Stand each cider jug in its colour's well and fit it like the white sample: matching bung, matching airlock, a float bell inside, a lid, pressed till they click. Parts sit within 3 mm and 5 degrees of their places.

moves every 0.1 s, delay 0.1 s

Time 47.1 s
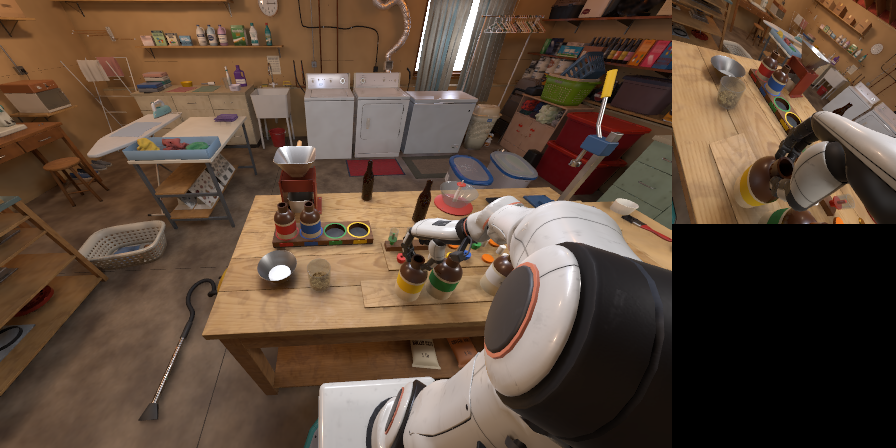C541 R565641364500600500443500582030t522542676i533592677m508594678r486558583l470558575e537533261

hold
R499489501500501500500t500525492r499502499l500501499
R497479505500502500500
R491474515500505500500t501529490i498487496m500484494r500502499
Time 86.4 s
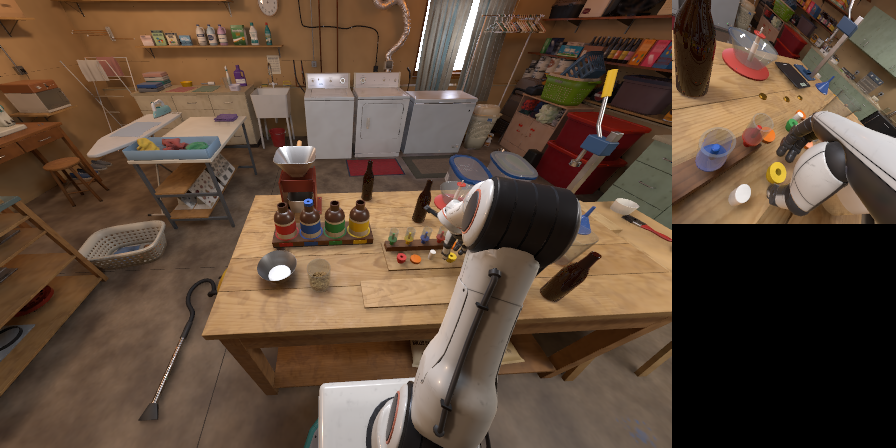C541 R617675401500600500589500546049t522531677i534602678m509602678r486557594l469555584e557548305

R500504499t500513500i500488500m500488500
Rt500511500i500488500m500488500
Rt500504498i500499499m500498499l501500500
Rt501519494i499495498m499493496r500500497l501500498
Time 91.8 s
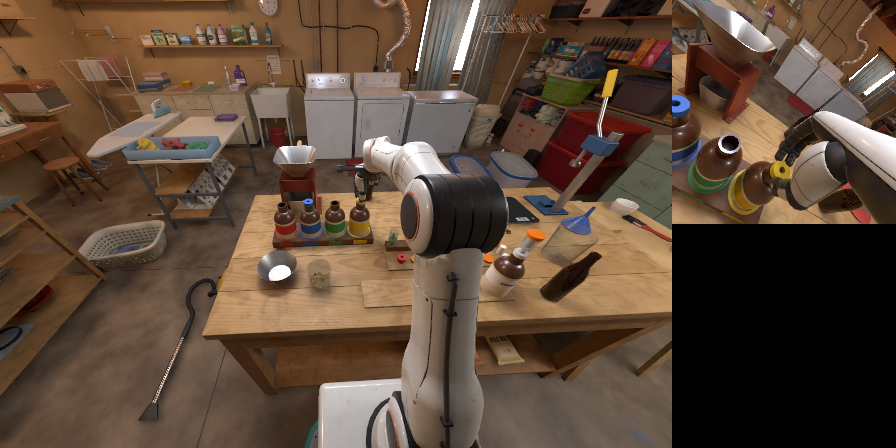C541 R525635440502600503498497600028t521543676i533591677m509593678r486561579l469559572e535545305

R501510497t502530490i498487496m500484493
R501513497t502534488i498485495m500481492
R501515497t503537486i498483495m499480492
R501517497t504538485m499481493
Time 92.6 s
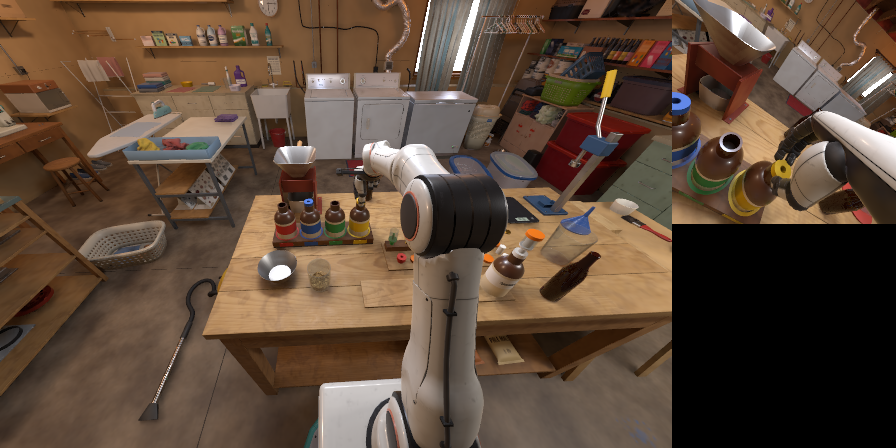C541 R525635441502600505498495600027t521544676i534590677m509593677r486561579l469559572e535545305

R501500499t500500501i500499500m500499500
R501498499t500499500i500501500m500501500
R501497498t500499500i500501500
R501496498t500499499i500502500m500502500
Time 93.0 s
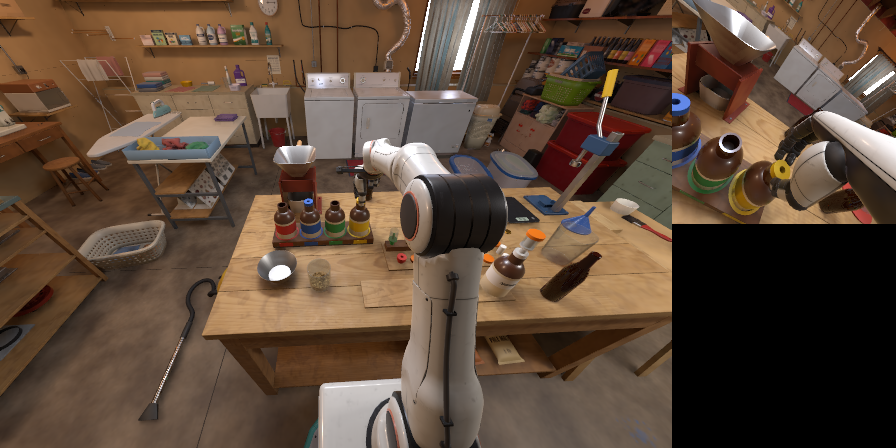C541 R525635440502600503498497600032t522541676i534593678m509596678r486561579l469559572e535545305

R501493498t500498500i500502500m500502500
R504485498500499500500t500491500i500509500m500508500r500498505l501498504
R509479496t500495500i499505500m500503500r500498506l501498505
R522484490500497501500t500494500i499505500m500504500r500499504l500499503
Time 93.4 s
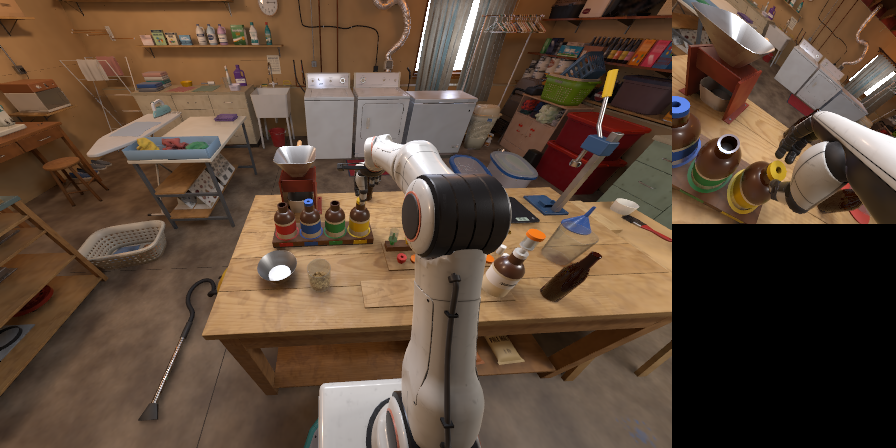C541 R526629440502600503497497600045t521534676i534600678m509602678r486559584l469558576e536544303

R535494484499496501500m499500500r500496505l501497504
R543504482499496501500m500501500r500497505l501497505
R545510481499495500500r500498505
R546513480499495500500r500500503
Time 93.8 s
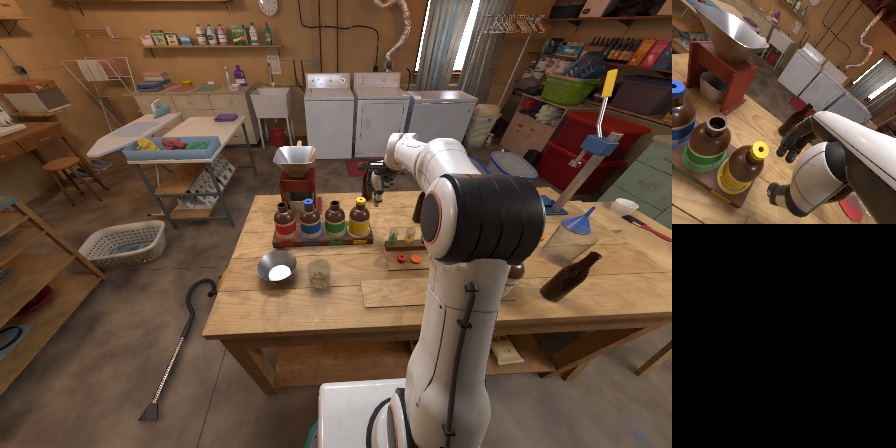C541 R543630433501600502490498599048t521532676i533601678m509602678r486556590l470554581e541542298

R546513480499495500500r500500503l501500502
R546513480499495500500
R545513481499496500500r500501502l500501502
R545514481499496500500
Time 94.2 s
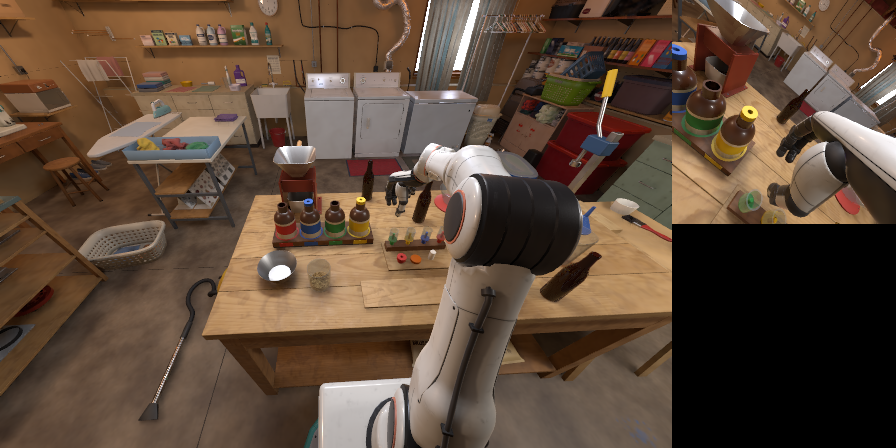C541 R562636425500600502483498599048t521532676i533601678m509602678r486556593l470554583e547541296

R542518482498495500500l500501501
R532522486499496500500
R521523491499498500500
R509518495
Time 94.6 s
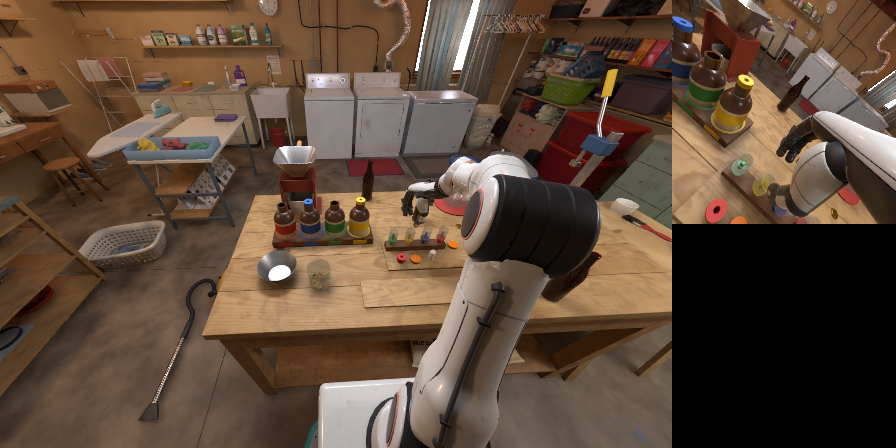C541 R576644419499600500477499597048t521532676i533601678m509602678r486557594l470555584e552542297

R502513497
R500507498
R500503499
hold
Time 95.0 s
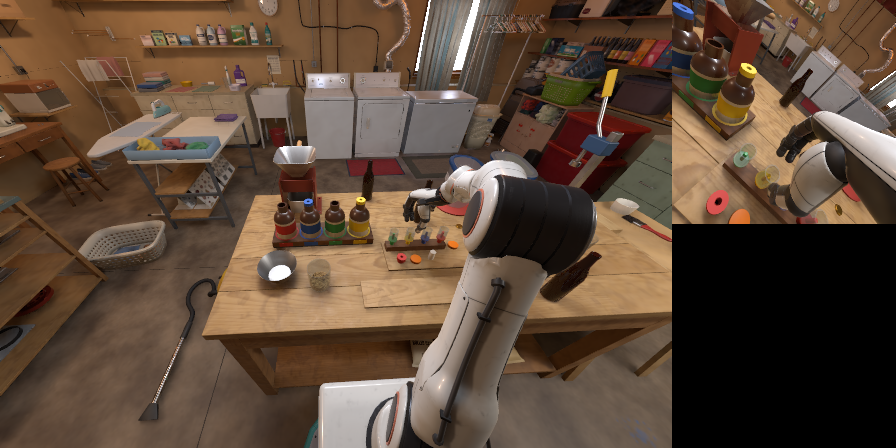C541 R577649419500600500477500597048t521532676i533601678m509602678r486557594l470555584e553544300

hold
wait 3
R499499498
hold
hold
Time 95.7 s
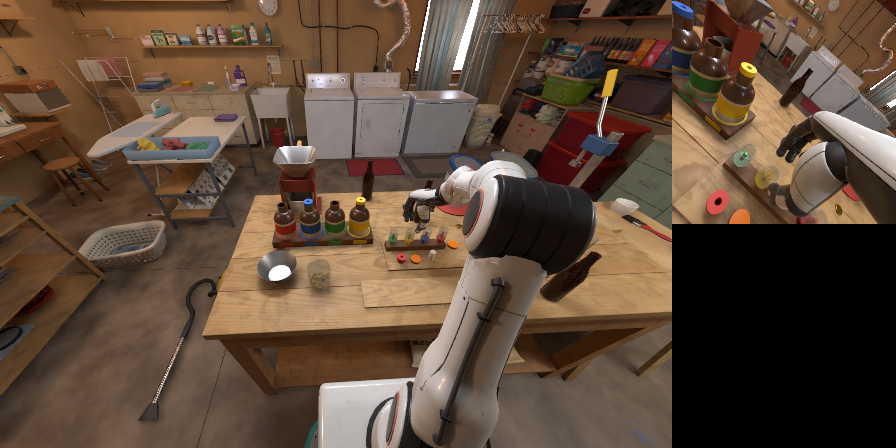C541 R577649418500600500477500597048t521532676i533601678m509602678r486557594l470555584e553544299

hold
R499507499
R498516498
R498521498
R500520498
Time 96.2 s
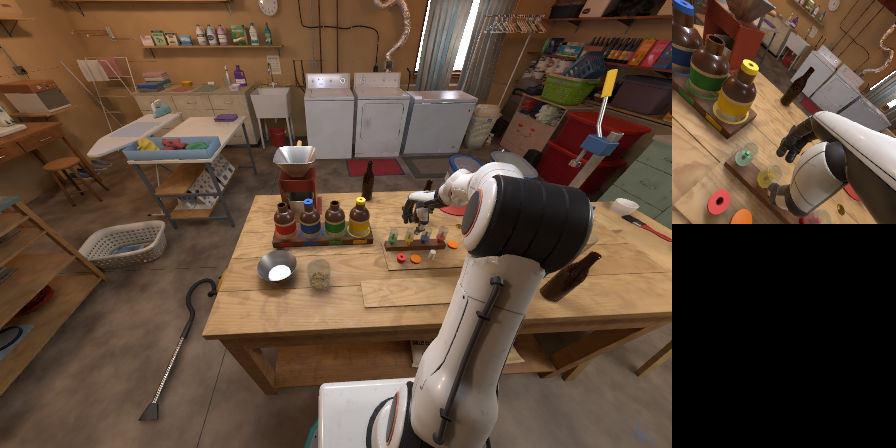C541 R577654418500600499477500597048t521532676i533601678m509602678r486557594l470555584e554545301

R500515499
R500510499t500501500i500499500m500498500
R499505499t500507500i500493500m500492500
R500503499t500511500i500489500m500488500
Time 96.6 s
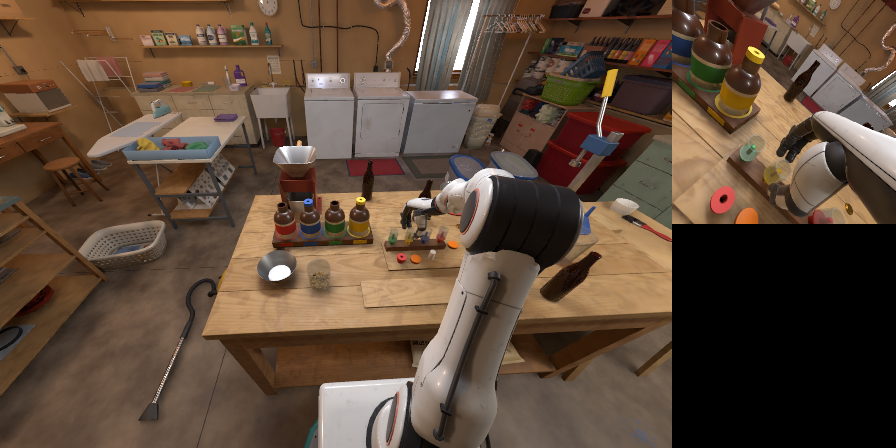C541 R577660418500600499477501597047t521533676i533601678m509601678r486557594l470555584e555546303

R500501499t500510500i500489500m500488500
Rt500509500i500491500m500495500
Rt500499500i500501500m500499499
Rt501513496i499495498m500493497r500500498l500500499
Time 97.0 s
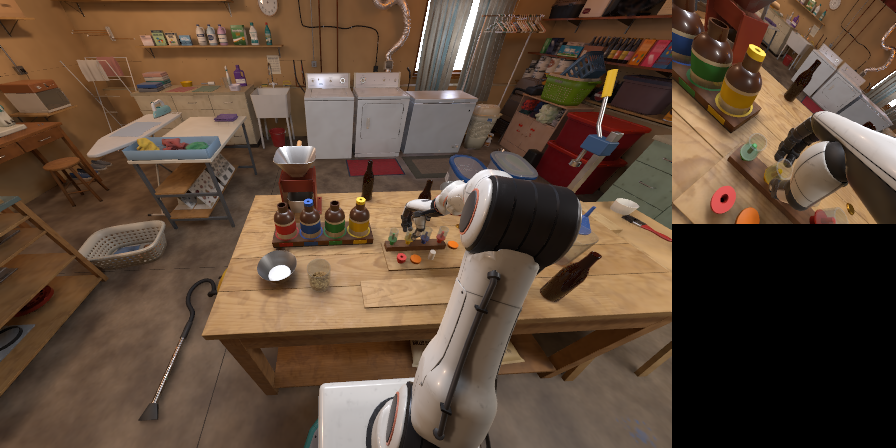C541 R577661418500600500477500597029t521540677i534590678m509592679r486557594l470555584e555546303

Rt503528491i498488496m499485494r500500496l501500496
Rt504539485i497482494m499480492r500500496l501501496
R500497498t503535487i498483494m499482492r500500496l501501496
R500486498t502528491i498486496m499484494r500500496l501501496
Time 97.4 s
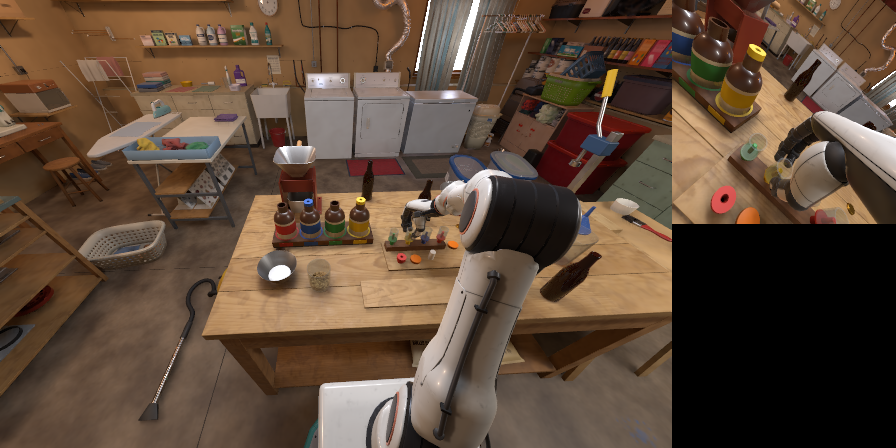C541 R577661418500600500477500597026t522543676i533589678m509591678r486557589l470556580e555546303

R499472499t501526492i498487496m499485494r500501496
R496458500500501500500t502528491i498486496m500484494r500501496l500501497
R491451502500503500500r500501496l500501497
R483450506500504500500t502532489i497484495m500482493r499501496l500501497
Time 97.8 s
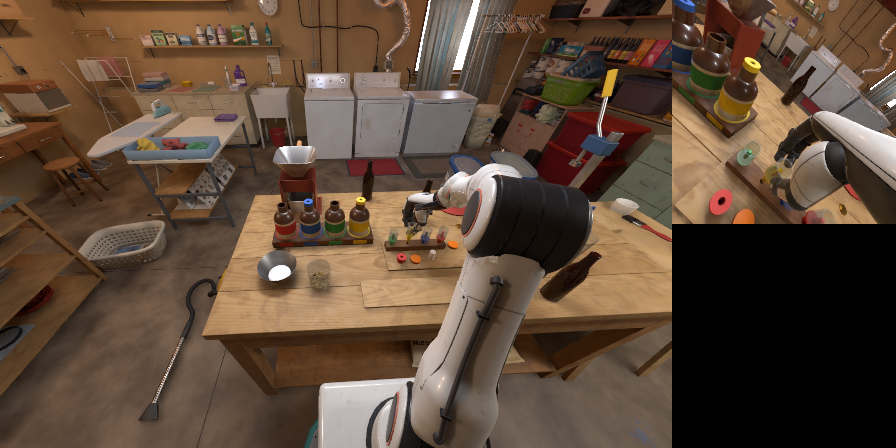C541 R576648418500600500479500598026t522542676i534589678m509591678r486558584l470557576e552542297

R476453509499504500500t503536487i497482494m499480492r499501497l500501497
R469458512499504500500t503538485m499480491r499502498
R463463515500504500500r500502498l500501499
R458467516500504500500
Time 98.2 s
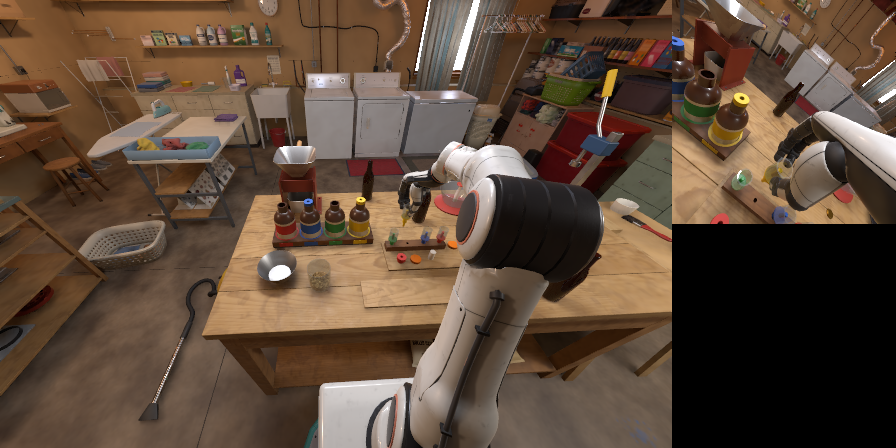C541 R565629423500600500485500599026t522543676i534589678m509591678r486559581l469559573e546540294

R456470517500504500500t503537486r500502499
R456472517500504500500
R456473517501504501500
R456474517501504501500
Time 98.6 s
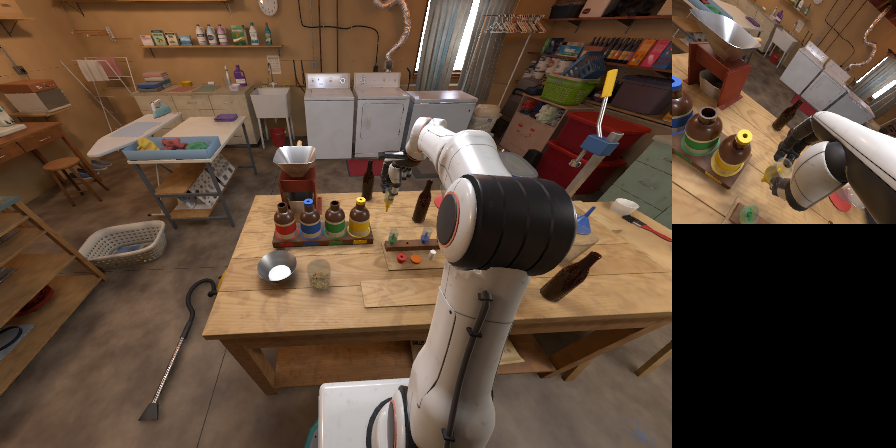C541 R546616431500600499492501600026t522543676i535589678m509591678r486561580l469559572e541541297

R457474517501504500500
R462479515
R470488511500502501500
R482498507500501501500
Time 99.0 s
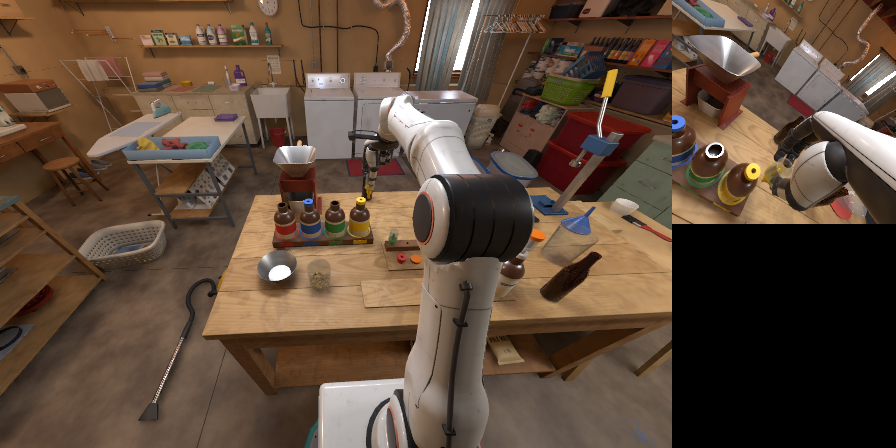C541 R528607439500600500497500600026t522543676i535589678m509591678r486561580l469559572e536543302

R493505503
R499506500
R501503498t502531489i497485495m499483493r499501499l500501499
R501501498t501526492i497487496m499485494
